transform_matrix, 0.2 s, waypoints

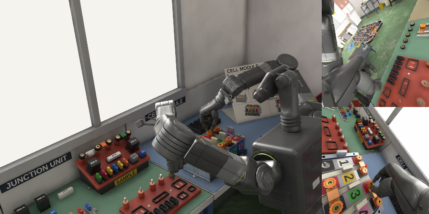R 443 -25 993, 0 -1 -100, 81 58 0, 1, tips 15 35 124, 16 58 126, 6 43 74, -10 41 66, -22 39 59. L 328 330 1005, 0 0 -100, 83 -56 0, 20, tips 15 -22 124, 15 -71 126, 7 -43 74, -10 -40 66, -22 -39 59. Base. Camera -412 1020 1724, 68 -61 -41, -69 -72 -8
right matrix: -0.583 0.812 -0.001 0.443 0.812 0.583 -0.006 -0.025 -0.004 -0.004 -1.000 0.993; gripper: 0.001; thumb: 0.015 0.035 0.124; index: 0.016 0.058 0.126; middle: 0.006 0.043 0.074; ring: -0.010 0.041 0.066; little: -0.022 0.039 0.059
left matrix: 0.565 0.825 -0.001 0.328 0.825 -0.565 -0.002 0.330 -0.003 0.000 -1.000 1.005; gripper: 0.020; thumb: 0.015 -0.022 0.124; index: 0.015 -0.071 0.126; middle: 0.007 -0.043 0.074; ring: -0.010 -0.040 0.066; little: -0.022 -0.039 0.059
base: 0.000 0.000 0.000

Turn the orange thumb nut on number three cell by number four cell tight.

right matrix: -0.870 0.493 0.000 0.444 0.493 0.870 -0.006 -0.025 -0.003 -0.005 -1.000 0.992; thumb: 0.015 0.036 0.125; index: 0.016 0.059 0.126; ring: -0.010 0.040 0.066; little: -0.021 0.039 0.059
left matrix: 0.565 0.825 -0.001 0.328 0.825 -0.565 -0.002 0.331 -0.002 0.000 -1.000 1.005; index: 0.015 -0.072 0.126; little: -0.021 -0.039 0.059
